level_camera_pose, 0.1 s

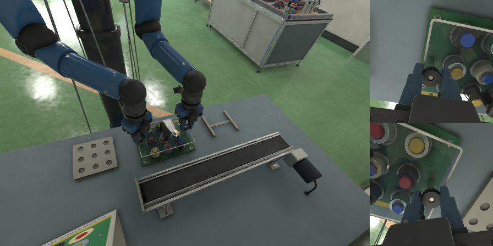R -110 543 366, 0 100 0, -58 0 -82, 26. L 68 544 439, 0 100 -1, -92 0 -39, 26. Base. Camera 614, 9 76 64, 99 -12 0
R473636342500600500442500418026 L517636360500600499408500461026 B500500500

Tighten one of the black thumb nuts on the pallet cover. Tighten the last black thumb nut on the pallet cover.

R473636341500600499411500454017 L517636360500600500400500507017
